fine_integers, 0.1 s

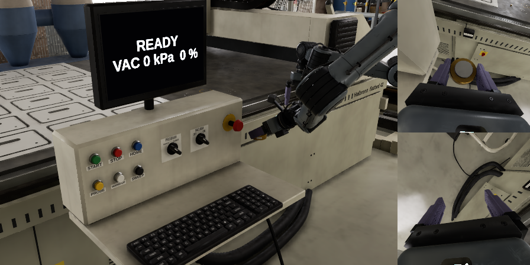R 534 9 134, -1 11 -99, 67 74 8, 94. L 524 270 80, 82 4 -56, 5 -100 0, 59. Base. Camera -344 1322 619, 70 -61 -37, -66 -75 -1
53399,852,13388,-11110,-28832,-1624,9400,52368,26958,8031,-27559,-726,-14536,5920,0,0,0

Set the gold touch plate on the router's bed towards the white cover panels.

53416,908,13396,-11105,-28825,-1637,9400,55632,26965,7331,-27709,-247,-14616,4924,-2,2,0
